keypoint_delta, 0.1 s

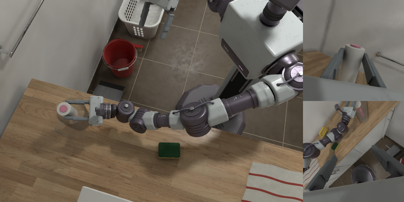R -5 754 583, -33 73 -59, -69 24 68, 104. L -337 873 303, -97 -23 -4, -2 -11 99, 51. Camera 1095, -1 93 36, 100 1 0

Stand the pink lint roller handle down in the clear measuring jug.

R501500500499500500499500500 L502516495499501490499499510
